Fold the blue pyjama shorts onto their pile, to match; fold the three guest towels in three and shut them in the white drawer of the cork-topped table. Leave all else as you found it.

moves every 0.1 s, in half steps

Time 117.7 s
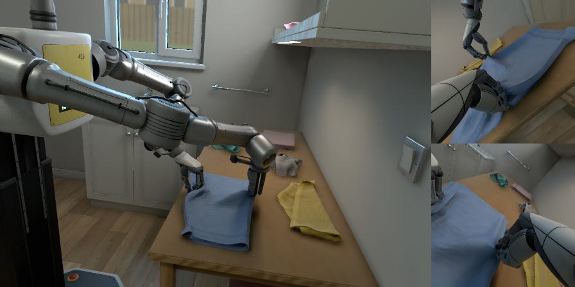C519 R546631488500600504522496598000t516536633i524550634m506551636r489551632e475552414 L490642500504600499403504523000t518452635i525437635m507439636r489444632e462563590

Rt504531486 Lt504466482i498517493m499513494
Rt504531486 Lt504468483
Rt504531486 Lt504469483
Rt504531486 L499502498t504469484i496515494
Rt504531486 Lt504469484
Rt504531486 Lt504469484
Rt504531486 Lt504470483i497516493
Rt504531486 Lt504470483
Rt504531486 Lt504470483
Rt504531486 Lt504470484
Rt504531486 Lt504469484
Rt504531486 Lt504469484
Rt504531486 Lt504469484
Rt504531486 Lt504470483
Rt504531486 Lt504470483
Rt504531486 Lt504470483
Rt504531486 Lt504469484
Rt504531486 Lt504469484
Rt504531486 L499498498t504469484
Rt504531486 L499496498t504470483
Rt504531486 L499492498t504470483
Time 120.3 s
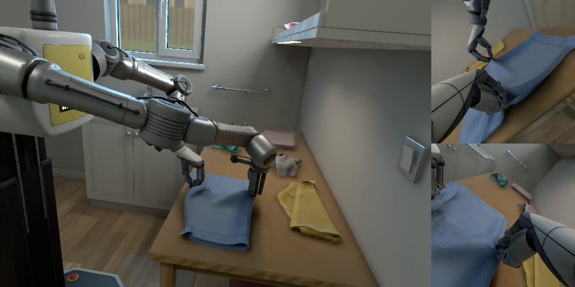C519 R547631487500600504522496598000t516536633i524550634m506551636r489551632e475552414 L490635500503600499402503522000t519449633i525437635m506441635r489443632e463559591

Rt504531486 L499474498t503471484
Rt504531486 L499484498t503471484
Rt504531486 Lt503471484
Rt504531486 Lt503471484
Rt504531486 Lt503471484
Rt504531486 Lt503471484
Rt504531486 Lt503471484
Rt504531486 L496496498t503471484
Rt504531486 Lt503471484e507492496
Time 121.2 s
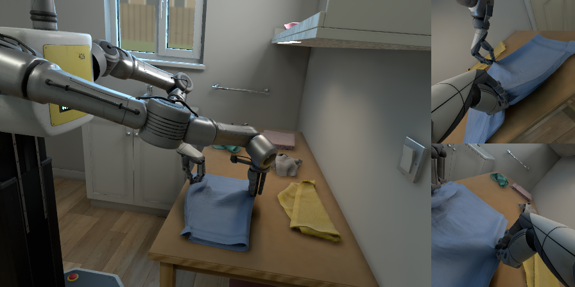C519 R547631487500600504522496598000t516536633i524550634m506551636r489551632e475552414 L490632500503600499402503522000t519449633i525437635m506441635r489443632e463557592

Rt504531486 Lt503471484
Rt504531486 Lt503471484
Rt504531486 Lt503471484
Rt504531486 Lt503471484
R496494498t504531486 L496494500t503471484
R496484498t504531486 L487484501t503471484
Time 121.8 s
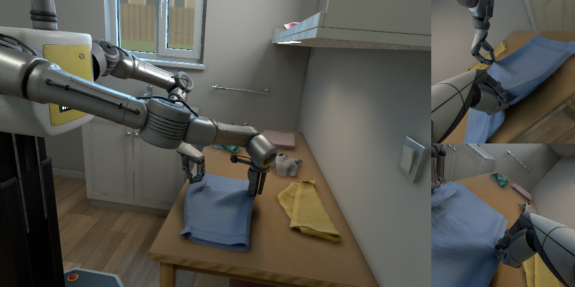C519 R547631487500600504522496598000t516536633i524550634m506551636r489551632e475552414 L490631500503600499402503522000t519449633i525437635m506441635r489443632e464556592

R496472498t504531486 L480474503502502499500t503471484
R496466498t504531486 L476468503t503471484
R496470498t504531486 L478470502t503471484
R496480498t504531486 L485480502t503471484
Rt504531486 Lt503471484
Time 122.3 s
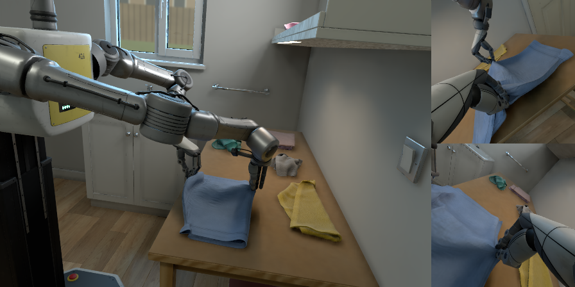C519 R547625487500600504522496598000t516537633i524550634m506551635r489551632e476548411 L486625502503600499403504523000t519449633i526437635m506441636r489443632e463554593

Rt504531486 Lt503471484
Rt504531486 Lt503471484
Rt504531486 Lt503471484
R496494498t504531486 L496496498t503471484
R496486498t504531486e499492510 L496488498t503471484e503486498
R496474498t504531486e499478510 L496474498t503471484e503472498
R496460498t504531486e499464510 L497460499t503471484e502460499
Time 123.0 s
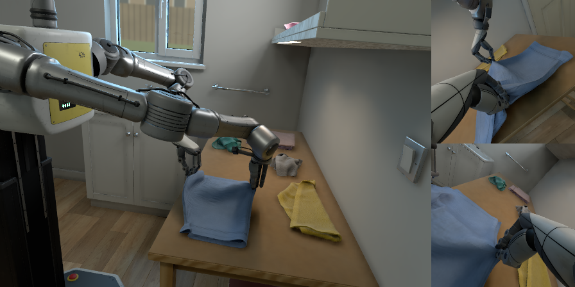C519 R547623487500600504522496598000t516537633i524550634m506551635r489551632e476546411 L486623501503600499403503523000t519449633i526437635m506441635r489443632e463552593

R493448497t504531486e500458507 L497450499t503471484e502454499
R494438499t504531486e500452504 L497440499t503471484e503446501
R496444498t504531486e500456507 L496446498t503471484e503450501
R496452498t504531486e499460510 L496454498t503471484e502456499
R496456498t504531486e499462510 L499456498t503471484e502456499
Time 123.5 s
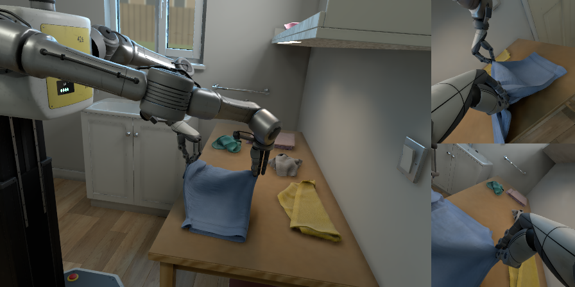C519 R547610487500600504522496598000t516537633i524550634m506551635r489551632e477533410 L486610501503600499403503523000t519449633i526437635m506441635r489443632e463540594

R496456498t504531486e499464510 L499456498t503471484e502456499
R496454498t504531486e499464510 L497456499t503471484e502456499
R494456499t504531486e497464511 L496458498t503471484e502458499
R496452498t504531486e499460510 L496454498t503471484e502456499
R496456498t504531486e497464511 L496458498t503471484e502458499
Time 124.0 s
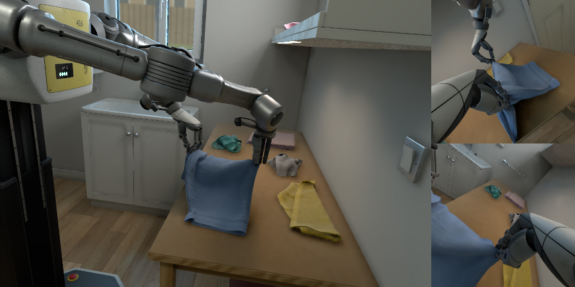C519 R547599487500600504522496598000t516537633i524550634m506550635r489551632e477523410 L486599501503600499403503523000t519449633i526437635m506441635r489443632e463529593

R496454498t504531486e499462510 L497456499t503471484e502456499
R494456499t504531486e499464510 L497456499t503471484e502456499
R496456498t504531486e499464510 L497456499t503471484e502458499
R496460498t504531486e497468511 L496460498t503471484e502460499
R496462498t504531486e499468513 L496464498t503471484e501462497
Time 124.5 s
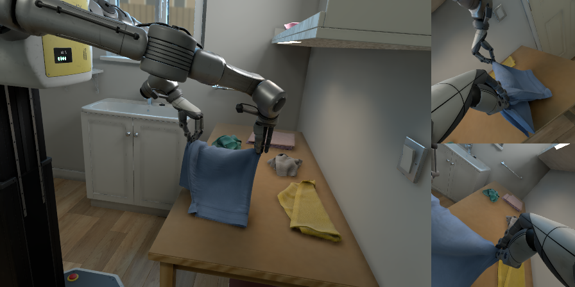C519 R547589487500600504522496598000t516537633i524550634m506550635r489551632e477512410 L486589502503600499403503522000t519449633i526437635m506441635r489443632e463519594

R494468499t504531486e496472517 L496470498t503471484e501464497
R496480498t504531486e495484515 L497482499t503471484
Rt504531486e496496512 Lt503471484
Rt504531486 Lt503471484
R496494498t504531486 Lt503471484
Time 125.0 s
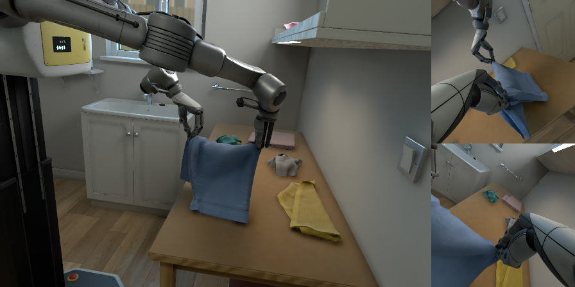C519 R547586487500600504522496598000t516537633i524550634m506550635r489551632e476508411 L486586502503600499403503523000t519449633i526437635m506441635r489443632e463514593

Rt504531486 Lt503471484
Rt504531486 Lt503471484
Rt504531486 Lt503471484
Rt504531486 L496496498t503471484
Rt504531486 Lt503471484
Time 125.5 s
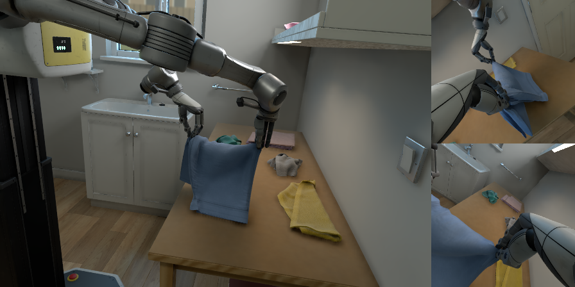C519 R547585487500600504522496598000t516537633i524550634m506550635r489551632e476508411 L486585502503600499403503523000t519449633i526437635m506441635r489443632e463514593

Rt504531486 Lt503471484
Rt504531486 Lt503471484
Rt504531486 Lt503471484
Rt504531486 Lt503471484
Rt504531486 Lt503471484
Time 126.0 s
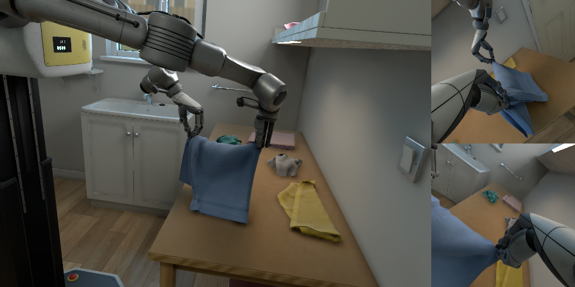C519 R547585487500600504522496598000t516537633i524550634m506550635r489551632e476508411 L486585502503600499403503523000t519449633i526437635m506441635r489443632e463514593

Rt504531486 Lt503471484
Rt504531486 Lt503471484
Rt504531486 Lt503471484
Rt504531486 Lt503471484
Rt504531486 Lt503471484
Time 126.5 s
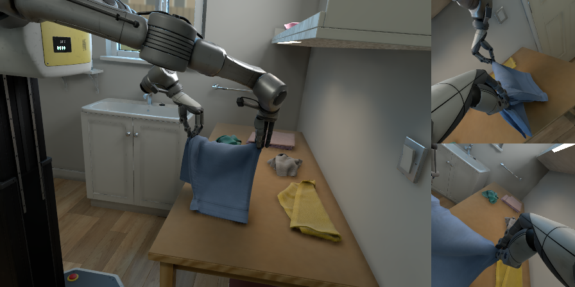C519 R547585487500600504522496598000t516537633i524550634m506550635r489551632e476508411 L486585502503600499403503523000t519449633i526437635m506441635r489443632e463514593

Rt504531486 Lt503471484
Rt504531486 Lt503471484
Rt504531486 Lt503471484
Rt504531486 Lt503471484
Rt504531486 Lt503471484
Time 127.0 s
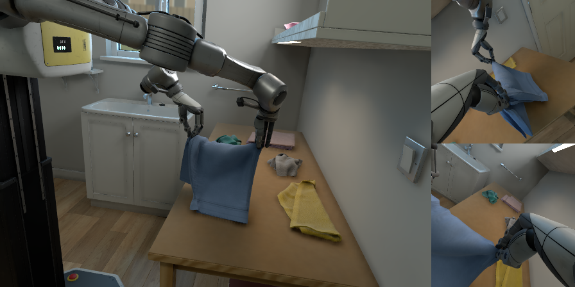C519 R547585487500600504522496598000t516537633i524550634m506550635r489551632e476508411 L486585502503600499403503523000t519449633i526437635m506441635r489443632e463514593

Rt504531486 Lt503471484
Rt504531486 Lt503471484
R496492498500502500500t504531486 L499494503500502500500t503471484
R497486495498506501500t504531486 L502486511500506500500t503471484
R499476494497514499500t504531486 L505476523501512502500t503471484
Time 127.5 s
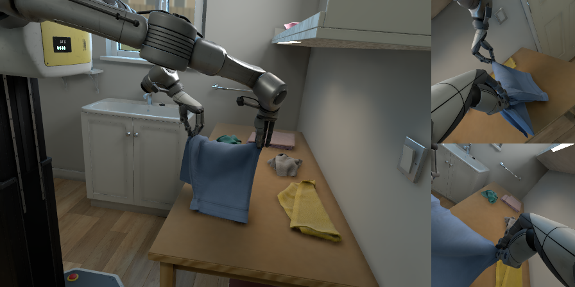C519 R547585487500600504523497597000t516537633i524550634m506550635r489551632e477507410 L486584503503600499403503524000t519449633i526437635m506441635r489443632e462512595

R500466493497520499500t504531486 L510468534502518503500t503471484
R499462491496522500500t503531486 L513464539502522503500t503471484
R496462490496522500500t503531486 L516462540502524503500t503471484
R495464489497524499500t503531486e505446485 L516464537501524502500t503471484
R496466486500524496500t503531486e507446484 L517464532501522497500t503471484
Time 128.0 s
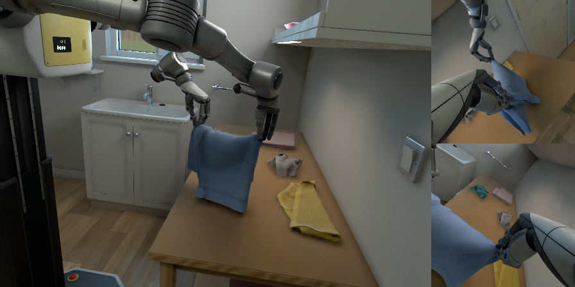C519 R547577485500600500542500591000t516537633i524550634m506550635r489551632e478495404 L490577512501600501409500542000t519448633i526437635m506442635r489443632e455495605

R495466484500524496500t503531486 L518466529500522496500t503471484
R492466484500524496500t503531486 L520466528500524496500t503473485
R489464483501524494500t503531486 L524466527501524494500t502478487
R488468481501524494500t503531486 L524470527501522494500t502479488
R487468480502524496500t503531486 L525470525500522496500t502479488e481454507
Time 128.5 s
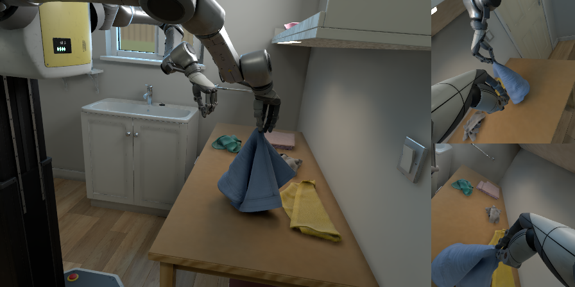C519 R547569482505600499560498580000t516537633i524550634m506550635r489551632e478482398 L496569520505600501420504560000t520441630i526435635m506450631r489443632e446483611

R488468481502524496500t503531486 L525470522500524496500t502480488
R488470481501524494500t503531486 L525470522501524494500t502480488
R487474482501524494500t503531486 L524474520501524494500t502480488
R487474482501522494500t503531486 L524474520501522494500t503488493i497515495m500499501
R488474484501522494500t503531486 L522476519501522494500t501496497i498510497m501496502
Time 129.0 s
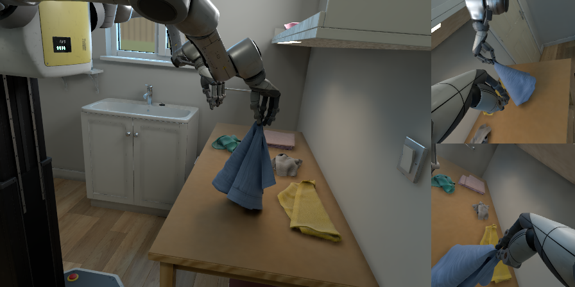C519 R545562477509600499575494566000t516537633i524550634m506550635r489551632e477484389 L504562526509600499434507575000t520442630i526435636m506450631r489443632e442472612

R486476485501524494500t503531486 L520476516501522494500t499504500i498505499m501494503
R484476486502524496500t503531486e497504488 L520478513503524493500t498509502i499501500m501494503e503482493
R482478486504522495500t503531486e497504488 L520478513503524493500e510462486
R478478488503522493500t503531486e498506489 L518480514503522493500e520450476
R474480488503524493500t503531486e496508490 L521478515505522492500m500496502e520444476
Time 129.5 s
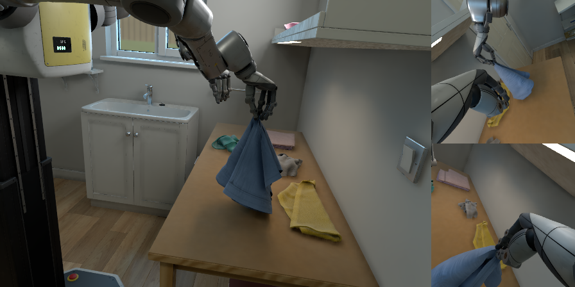C519 R541557474514599499586488549000t516537633i524550634m506550635r489551632e475486383 L510557530515599498452509587000t519447631i525435636m506447633r489443632e442463610

R469478489503524493500t503531486 L519482512506522494500e526448470
R469480491503520493500t503531486 L517482508504522495500t499504501i500501500e532440461
R470484493501518494500t503531486 L517484508504518495500e533440458
R474488493502516496500t503531486 L516486511506516494500i500502500e520466476
R471486495502518496500t503531486 L513488509506516494500m500497501e508500495
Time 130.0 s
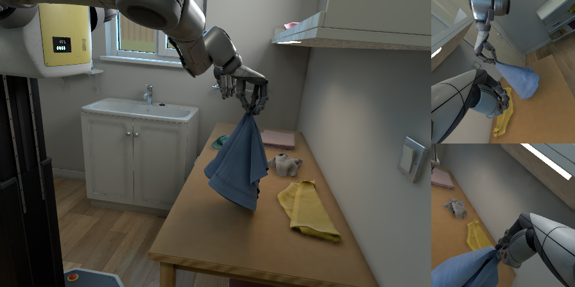C519 R535553472519598499593482533000t516537633i524550634m506550635r489551632e474487381 L516553534520598498468508594000t519449631i525436636m506445634r489443632e446451603

R466486495501520494500t503531486 L508488505504520495500i499501499
R460484497501522494500t503531486 L507486503504524495500t499508502i500504500m500501501r500501500
R460486497503522493500t503531486 L504486502504524495500t499506502i500505500
R458488498503524493500t503531486 L503488501504524495500i500505500
R458490498504524495500t503531486 L503488498506524494500i500505500
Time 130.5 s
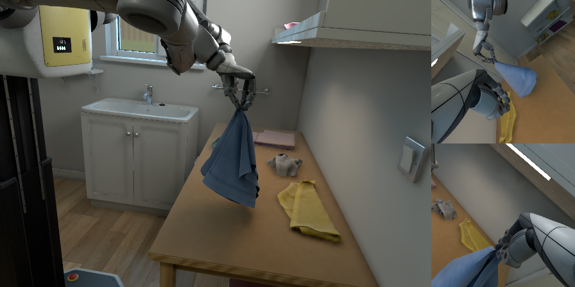C519 R526550472524597497596476514000t516537633i524550634m506550635r489551632e475490382 L519550535524597497487506599000t518456633i525441636m506445635r489444632e445456606

R458490500504522495500t503531486e506508520 L503490498506522494500i500504500
R455490500504522495500t503531486e506510525 L502490499506522494500t500502500i499502499
R450490503504522495500t503531486e506512525 L499492498506522494500t502489495i498508496m500504498
R446492503507524496500t503531486e506516529 L499490498506522494500t505476489i497514493m500508496
R446492503506524494500t503531486 L499494498507522496500t505476489i497514493
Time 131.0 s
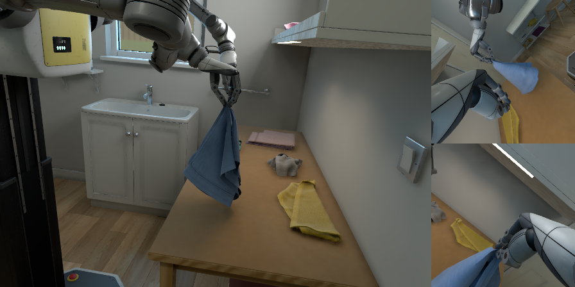C519 R515548472528596497596472493000t516537633i524550634m506550635r489551632e476493387 L520548535528596496507501600000t518454632i526446635m506447634r489444632e447458606

R444492505504522495500t503531486 L500492500507524496500t503486494i497509496m500504498
R448494504505520497500t503531486e505516535 L499494498507520496500t501496499i497503499m499501500
R457498503503516498500t503531486e505504527 L499496498505516497500t499503500i499500500m499499500
R472498501502510499500t503531486e504496526 Lm500499500
Rt503531486 L496498498502504499500
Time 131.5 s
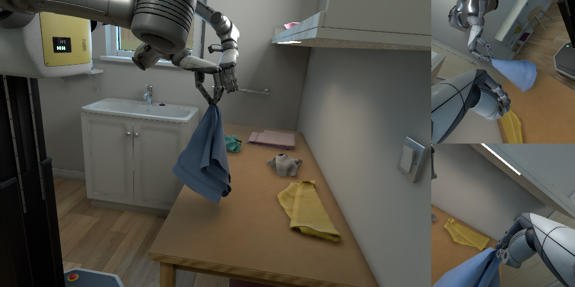C519 R505547473531595496592469477000t516537633i524550634m506550635r489551632e477496394 L521547536531595496523497597000t518456632i525444635m506447634r489444632e449458605

R494496499t503531486
Rt503531486
Rt503531486 Lt500499500
Rt503531486
Rt503531486
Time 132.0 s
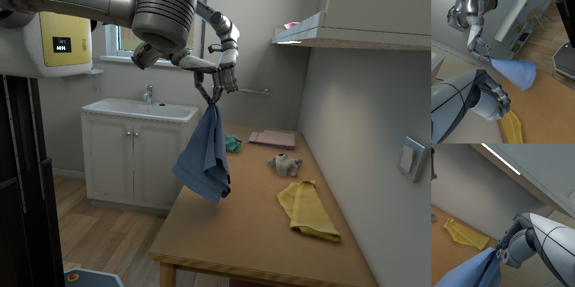C519 R505547473530595496592470477000t516537633i524550634m506550635r489551632e477495394 L520547535531595496523496597000t518456632i525444635m507447634r489444632e449458604

R497498499t503531486 Li499502499
Rt503531486 Lt500499500
Rt503531486
Rt503531486
Rt503531486 Lt500498500
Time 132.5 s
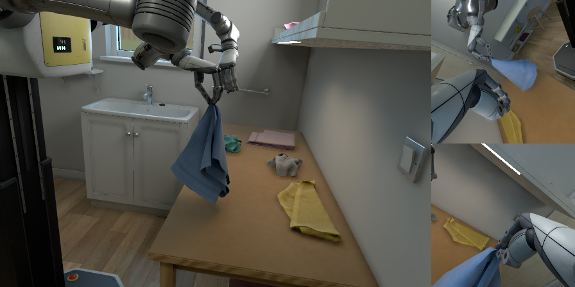C519 R505547474530595496592470477000t516537633i524550634m506550635r489551632e477496394 L520547535531595496523496597000t518456633i525444635m507446634r489444632e449458605

Rt503531486
Rt503531486
Rt503531486 Lt500498500
Rt503531486 Lt500498500
Rt503531486
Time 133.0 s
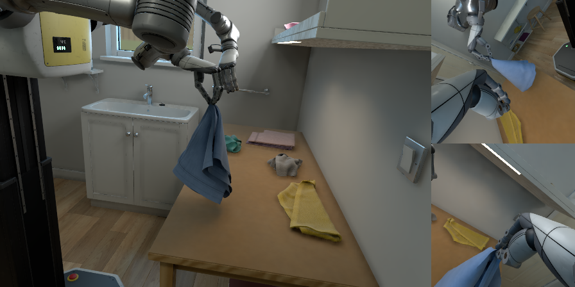C519 R505548474530595496592470477000t516537633i524550634m506550635r489551632e477496394 L520547535531595496523496597000t518455633i525444635m507446635r489444632e449458605

Rt503531486
Rt503531486 Lt500499500
Rt503531486
Rt503531486
Rt503531486
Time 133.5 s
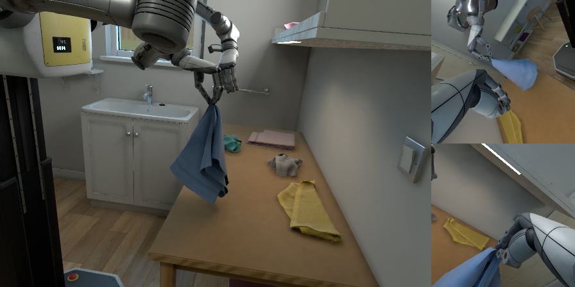C519 R505547474530595496592470477000t516537633i524550634m506550635r489551632e477496394 L520547535531595496523496597000t518455634i525444635m507446635r489444632e449458605

Rt503531486
Rt503531486
Rt503531486
Rt503531486
Rt503531486
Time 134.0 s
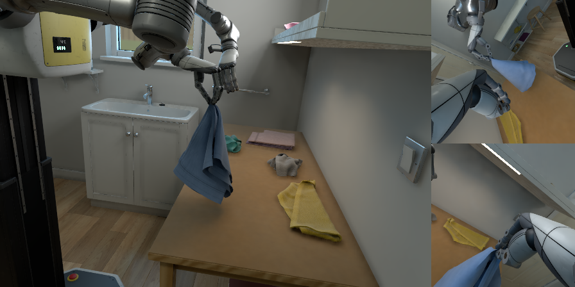C519 R505548474530595496592470477000t516537633i524550634m506550635r489551632e477496394 L520547535531595496523496597000t518455634i525444635m507446635r489444632e449458605

Rt503531486
Rt503531486
Rt503531486
Rt503531486
Rt503531486
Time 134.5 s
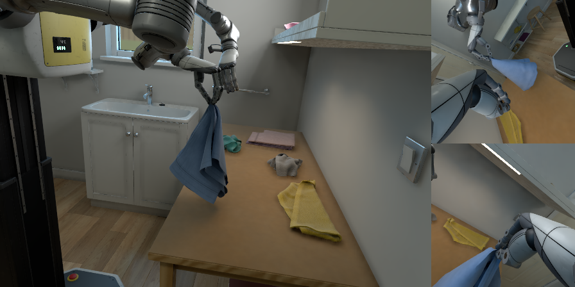C519 R505547474530595496592470477000t516537633i524550634m506550635r489551632e477496394 L520547535531595496523496597000t518455634i525444635m507446635r489444632e449458605

Rt503531486
Rt503531486
Rt503531486
Rt503531486
Rt503531486
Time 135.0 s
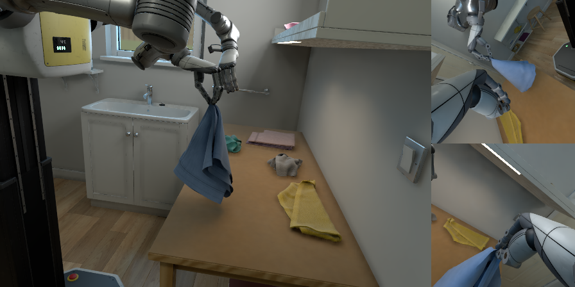C519 R505548474530595496592470477000t516537633i524550634m506550635r489551632e477496394 L520547535531595496523496597000t518455634i525444635m507446635r489444632e449458605

Rt503531486
Rt503531486
Rt503531486
Rt503531486
Rt503531486
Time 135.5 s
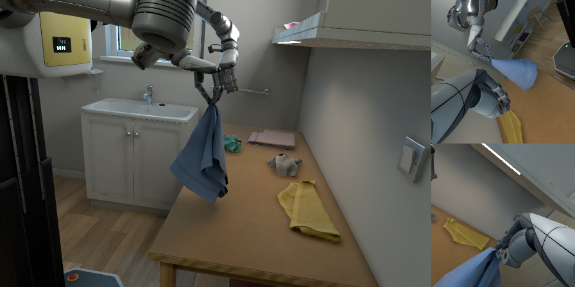C519 R505547474530595496592470477000t516537633i524550634m506550635r489551632e477496394 L520547535531595496523496597000t518455634i525444635m507446635r489444632e449458605

Rt503531486
Rt503531486
Rt503531486
Rt503531486
Rt503531486
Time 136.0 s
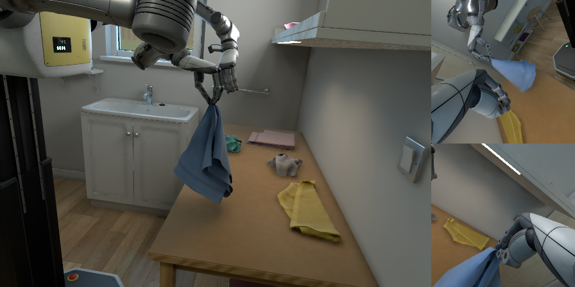C519 R505548474530595496592470477000t516537633i524550634m506550635r489551632e477496394 L520547535531595496523496597000t518455634i525444635m507446635r489444632e449458605

Rt503531486
Rt503531486
Rt503531486
Rt503531486
Rt503531486
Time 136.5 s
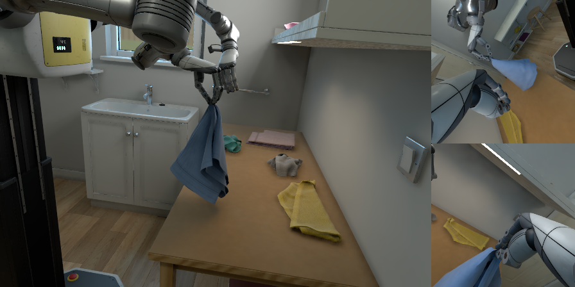C519 R505547474530595496592470477000t516537633i524550634m506550635r489551632e477496394 L520547535531595496523496597000t518455634i525444635m507446635r489444632e449458605

Rt503531486
Rt503531486
Rt503531486
Rt503531486
Rt503531486
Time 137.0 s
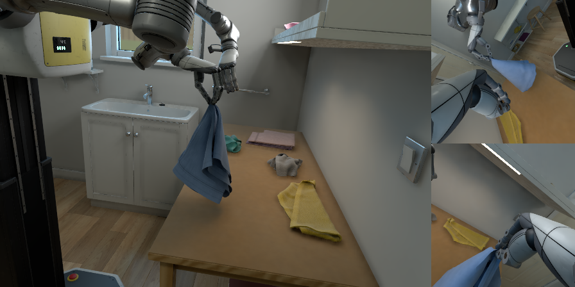C519 R505548474530595496592470477000t516537633i524550634m506550635r489551632e477496394 L520547535531595496523496597000t518455634i525444635m507446635r489444632e449458605

Rt503531486
Rt503531486
Rt503531486
Rt503531486
Rt503531486
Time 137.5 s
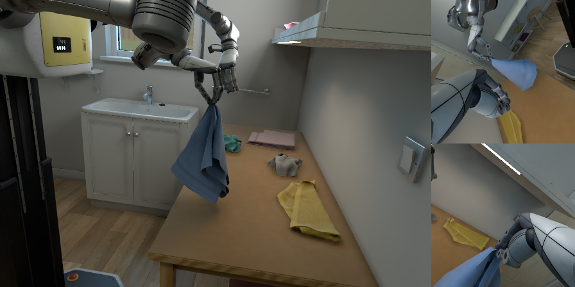C519 R505548474530595496592470477000t516537633i524550634m506550635r489551632e477496394 L520547535531595496523496597000t518455634i525444635m507446635r489444632e449458605

Rt503531486
Rt503531486
Rt503531486
Rt503531486
Rt503531486
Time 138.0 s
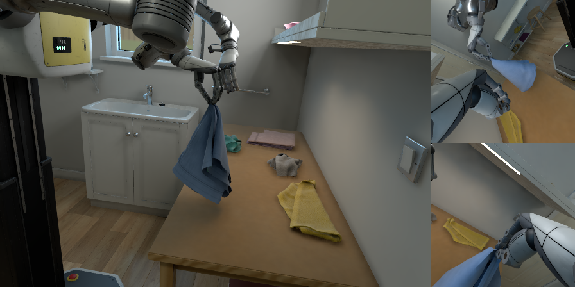C519 R505548474530595496592470477000t516537633i524550634m506550635r489551632e477496394 L520547535531595496523496597000t518455634i525444635m507446635r489444632e449458605

Rt503531486
Rt503531486
Rt503531486
Rt503531486
Rt503531486
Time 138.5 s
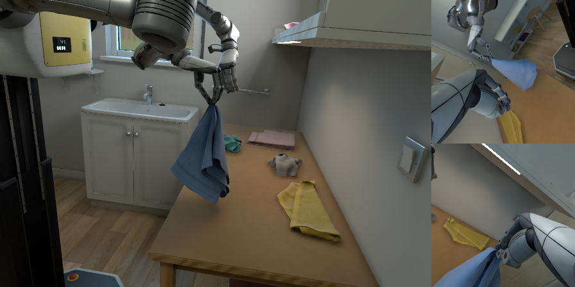C519 R505548474530595496592470477000t516537633i524550634m506550635r489551632e477496394 L520547535531595496523496597000t518455634i525444635m507446635r489444632e449458605

Rt503531486
Rt503531486
Rt503531486
Rt503531486
Rt503531486
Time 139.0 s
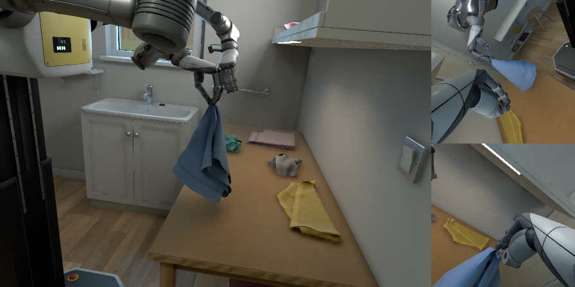C519 R505548474530595496592470477000t516537633i524550634m506550635r489551632e477496394 L520547535531595496523496597000t518455634i525444635m507446635r489444632e449458605

Rt503531486
Rt503531486
Rt503531486
Rt503531486
Rt503531486
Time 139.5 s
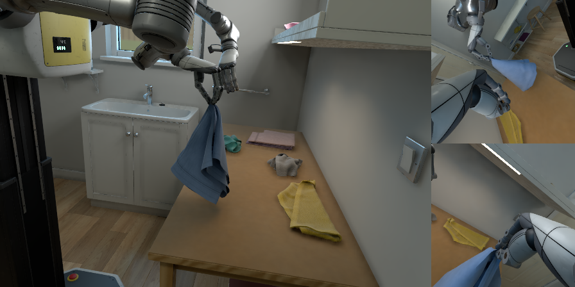C519 R505548474530595496592470477000t516537633i524550634m506550635r489551632e477496394 L520547535531595496523496597000t518455634i525444635m507446635r489444632e449458605

Rt503531486
Rt503531486
Rt503531486
Rt503531486
Rt503531486
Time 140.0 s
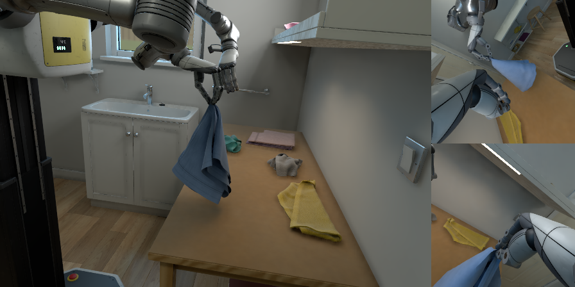C519 R505548474530595496592470477000t516537633i524550634m506550635r489551632e477496394 L520547535531595496523496597000t518455634i525444635m507446635r489444632e449458605

Rt503531486
Rt503531486
Rt503531486
Rt503531486
Rt503531486
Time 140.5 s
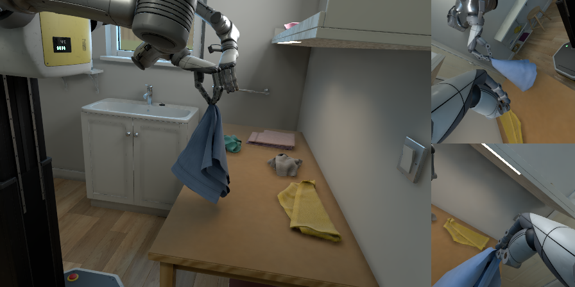C519 R505548474530595496592470477000t516537633i524550634m506550635r489551632e477496394 L520547535531595496523496597000t518455634i525444635m507446635r489444632e449458605

Rt503531486
Rt503531486
Rt503531486
Rt503531486
Rt503531486
